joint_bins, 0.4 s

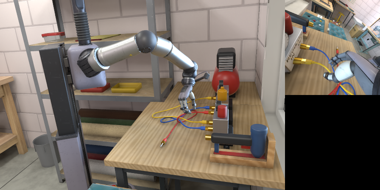R joints 116 32 34 84 111 84 14, 493 -275 106, 26 -17 -95, -88 -46 -16, 27, tips 12 20 105, 20 59 105, 5 59 105, -8 34 55. Torso joints 805. Base. Camera 118 -1261 558, 15 93 -33, 98 -19 -10

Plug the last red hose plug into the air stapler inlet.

139 157 116 141 161 142 182 83 128 128 128 128 128 128 128 128 128 128 128 128 128 128 128 128
